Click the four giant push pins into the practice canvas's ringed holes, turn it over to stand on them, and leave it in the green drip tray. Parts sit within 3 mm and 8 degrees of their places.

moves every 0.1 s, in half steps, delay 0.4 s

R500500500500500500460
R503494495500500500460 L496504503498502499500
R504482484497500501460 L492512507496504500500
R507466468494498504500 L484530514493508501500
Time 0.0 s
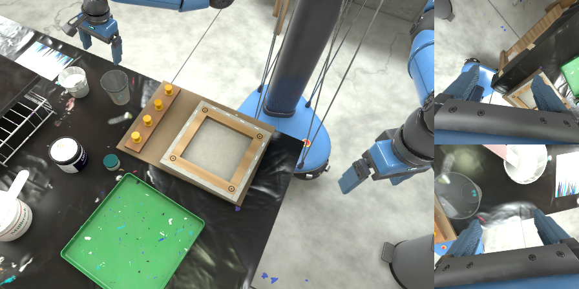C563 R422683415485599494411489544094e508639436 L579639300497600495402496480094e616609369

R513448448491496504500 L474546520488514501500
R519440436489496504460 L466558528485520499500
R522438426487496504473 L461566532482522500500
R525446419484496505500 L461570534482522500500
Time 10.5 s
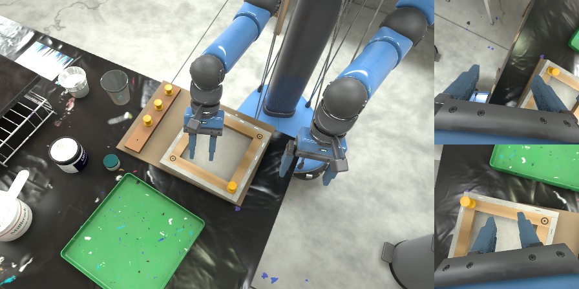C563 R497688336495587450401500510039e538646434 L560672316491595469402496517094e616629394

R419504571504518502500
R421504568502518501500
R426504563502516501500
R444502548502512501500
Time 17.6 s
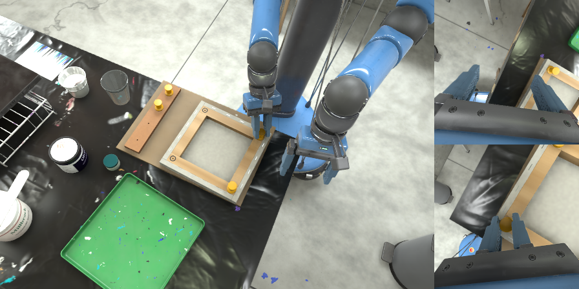C563 R542699358511587452403500477022e545644464 L560672316491594469402496517094e616629394

R499504502504500500517
R499500502
hold
hold
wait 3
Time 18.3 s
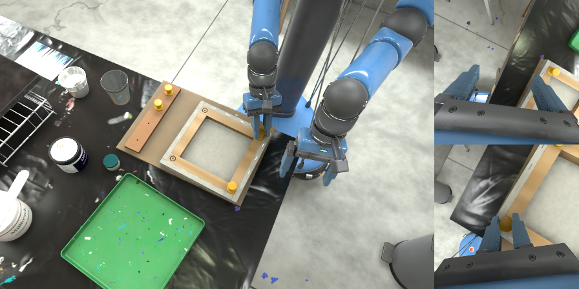C563 R542699358511588453403500477022e546644465 L560672315491595469402496517094e616629394

hold
R500488500
R498472499
R489452499500502500500
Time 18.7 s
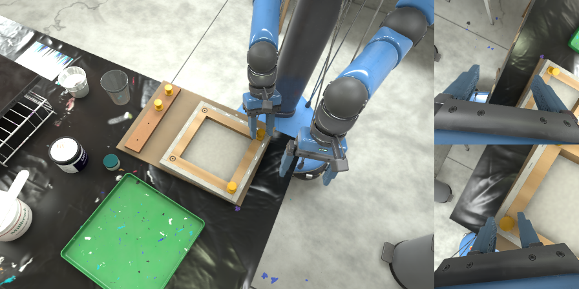C563 R542699358511588454403500477039e545644464 L560672316491595469402496517094e616629394

R475442501500506500500
R444462501500512500500
R413488499500520500500
R402502500500524500500
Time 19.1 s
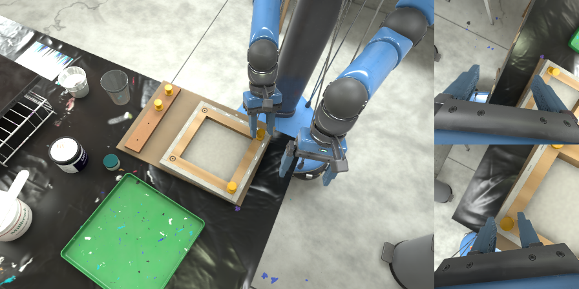C563 R541696358511588454403500477039e545644464 L560672316491595469402496517094e616629394

R399504505499524502500
R400504512499524502500
R401504519500526500500
R403504527502526501500
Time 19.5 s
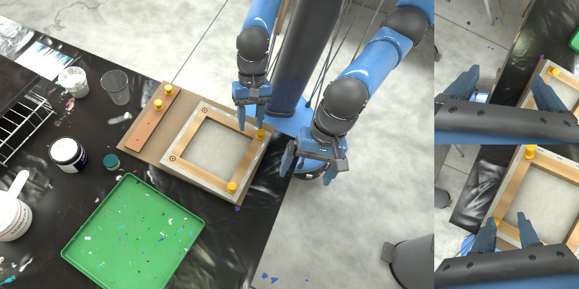C563 R529688358507588453401500487039e548644462 L560672316491595469402496517094e616629394

R403504532501526503500
R405504537499528502500
R410504542499528502500
R411504547499528502500
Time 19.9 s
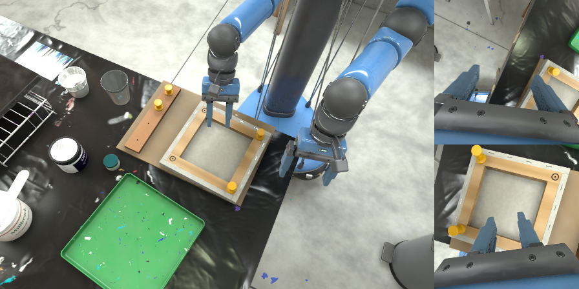C563 R507689360498588452400501506039e550645456 L560672316491595469402496517094e616629394

R415504553500526500500
R422504557502526501500
R433502553501524503500
R451502540499518502500
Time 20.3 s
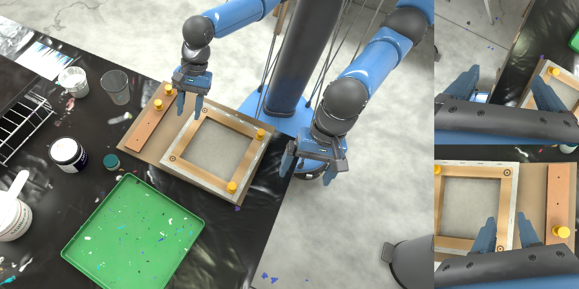C563 R486689368488587453403500526039e550646451 L560672316491595469402496517094e616629394

R471502526500510500500
R487500512
R496500503502502501500
hold
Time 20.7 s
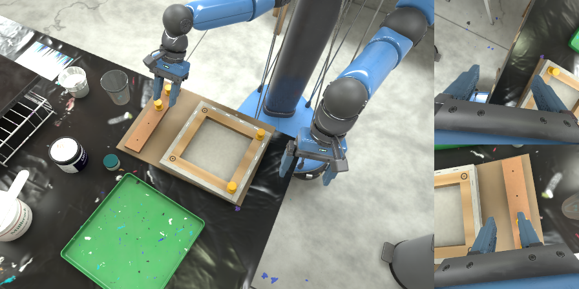C563 R469690380479587456410500544039e549646447 L560672316491595469402496517094e616629394

hold
R500510500
R499520497
R498532495
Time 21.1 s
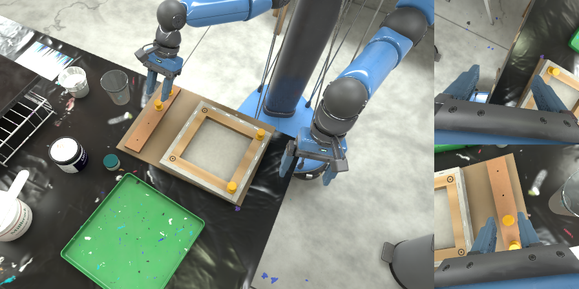C563 R465690383477587457412500548039e548646446 L560672316491595469402496517094e616629394

R496540494
R496536494
R497524496
R500512500
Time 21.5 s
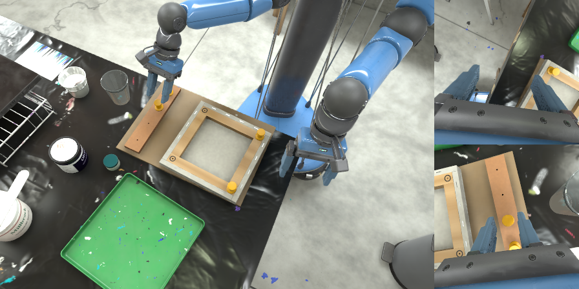C563 R465693383477587458412500548039e548646447 L560672316491595469402496517094e616629394

hold
R502500501
R502500501500500500461
hold
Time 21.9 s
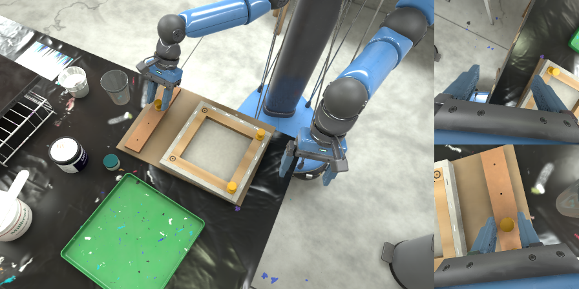C563 R464700382477587458412500548039e547646446 L560672316491595469402496517094e616629394

hold
hold
hold
hold
hold
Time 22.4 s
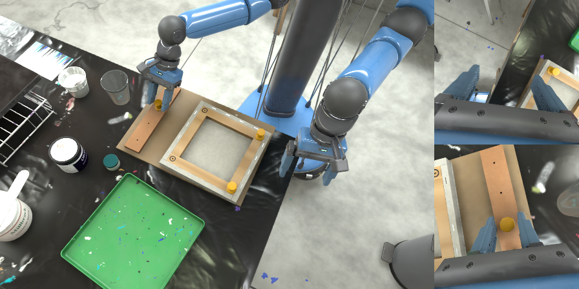C563 R464701382477587457412500548034e547646446 L560672316491595469402496517094e616629394

hold
R500486500
R500470500
R504458493500498500500
R508454479500496500500
R517464453500490500500
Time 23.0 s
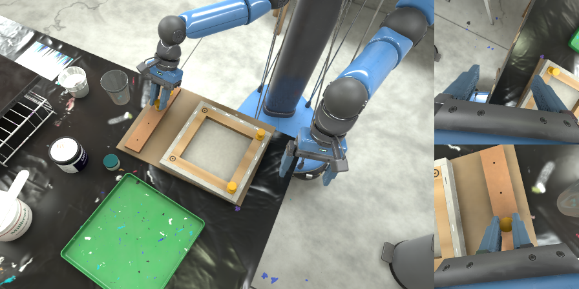C563 R464700382477587458412500548023e547646446 L560672316491595469402496517094e616629394

R531480426500484500500
R537492409498482499500
R539500405498480499500
R537500404500480500500
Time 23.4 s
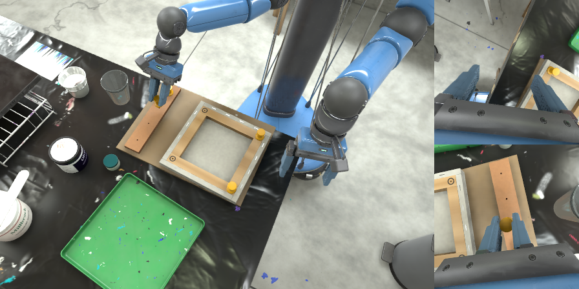C563 R465691378477587457411500546023e547646446 L560672316491595469402496517094e616629394

R536498411500482500500
R528498436498486499500
R517498462498490499500
R508498484
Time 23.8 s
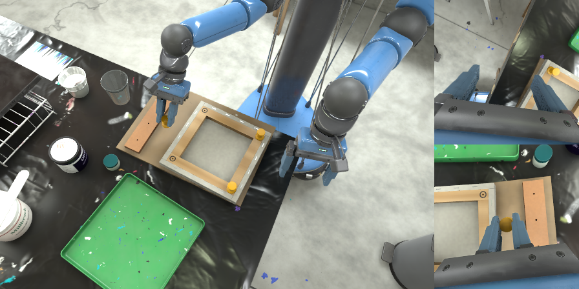C563 R474690358484588454406500533023e541646442 L560672316491595469402496517094e616629394

R502498496
hold
hold
R499504488
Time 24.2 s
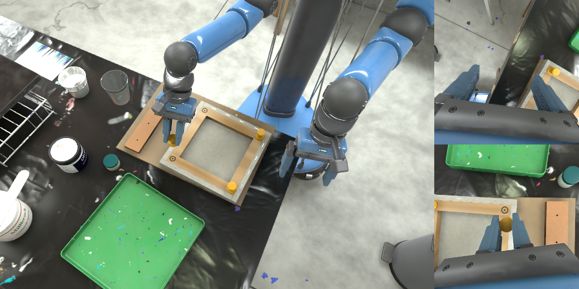C563 R479690346488587453403500524023e536646435 L560672315491595469402496517094e616629394

R497510476
R496516469
R495518466
R496516478
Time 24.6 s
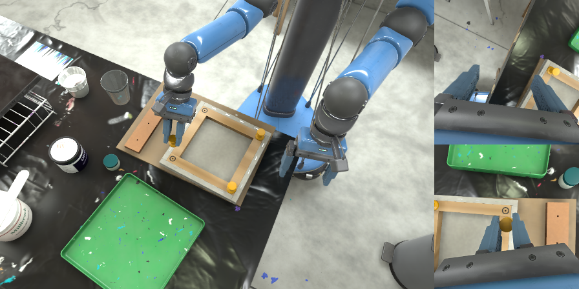C563 R479690345488587453403500524023e536645435 L560672316491595469402496517094e616629394

R499516493
R500518500
R502518501
R502516501
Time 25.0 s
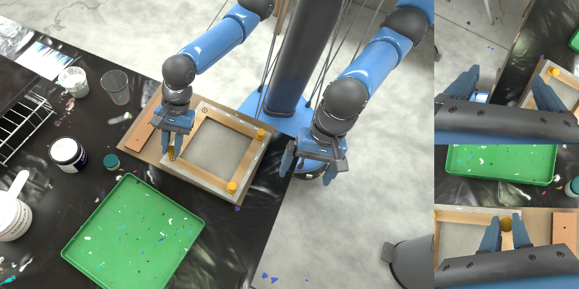C563 R478694338489587453403500524023e533645430 L560672316491595469402496517094e616629394

R502518501
R500524500
R500530500
R500534500
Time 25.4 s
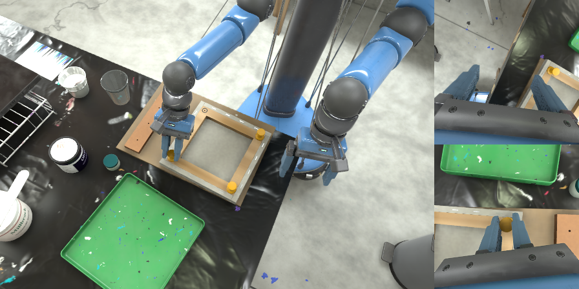C563 R478697338488587452403500524023e532644430 L560672316491595469402496517094e616629394

R500538500
hold
hold
hold
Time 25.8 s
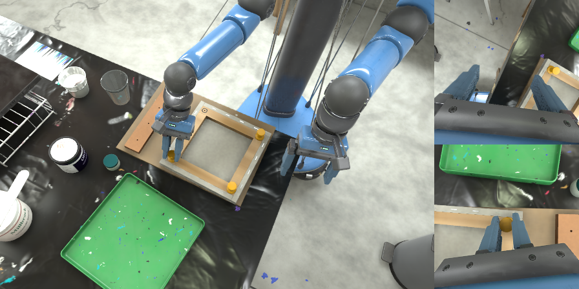C563 R478698338488586451403499524023e532644430 L560672316490594469402496517094e616629394

R500516500
R500504500504500497517
R502500501
hold
hold
